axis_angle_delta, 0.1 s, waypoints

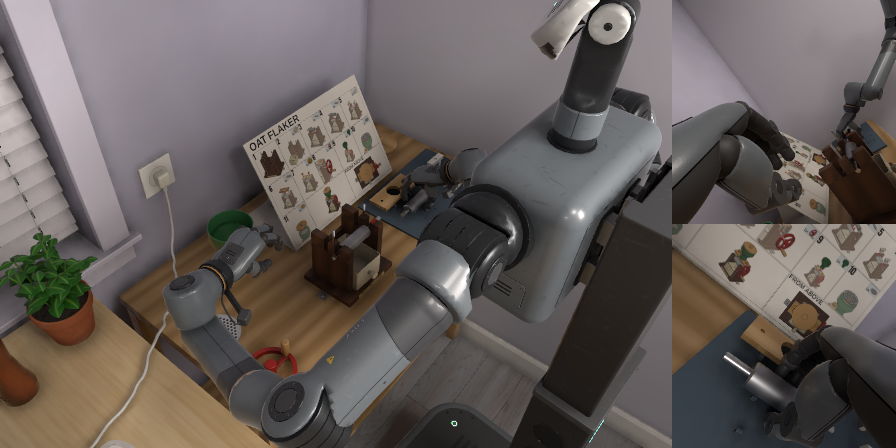R 483 -286 28, 13 1 -99, 99 7 13, 42, tips 17 18 123, 26 76 125, 6 76 124, -13 40 66. L 459 243 245, 17 -65 -74, -19 72 -67, 20, tips 17 -28 123, 25 -65 125, 6 -65 124, -13 -40 66. Base. Camera -179 725 1090, 50 -52 -69, -72 -69 0

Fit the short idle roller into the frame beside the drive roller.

right position: 0.0 0.0 -0.2; rotation: -0.44 -0.89 -0.10 0.5; gripper: 4.2; thumb: 0.0 0.0 0.0; index: 0.0 0.0 0.0; ring: 0.0 0.0 -0.1
left position: 0.0 -0.1 0.0; gripper: 2.1; thumb: -0.1 0.0 0.0; index: 0.0 0.0 0.0; middle: 0.0 0.0 0.0; ring: 0.0 -0.1 -0.1
base: 0.0 0.0 -0.1
